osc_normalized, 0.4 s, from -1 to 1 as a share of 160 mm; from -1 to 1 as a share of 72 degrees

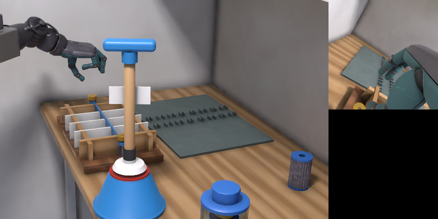R 639 462 164, 34 13 -93, 94 4 35, 50, tips 15 15 122, 24 80 123, 7 80 123, -8 31 78, -18 32 70. Base. Camera 329 -1124 683, 30 88 -37, 95 -32 2

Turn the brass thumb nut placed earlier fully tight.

[-0.023, -0.015, 0.145, 0.018, -0.137, 0.168, -0.07, 0.000, 0.000, 0.000, 0.000, 0.000, 0.000, 0.000, 0.000, 0.000, 0.000, 0.000, 0.000, 0.000, 0.000, 0.000, 0.000, 0.000, 0.000]
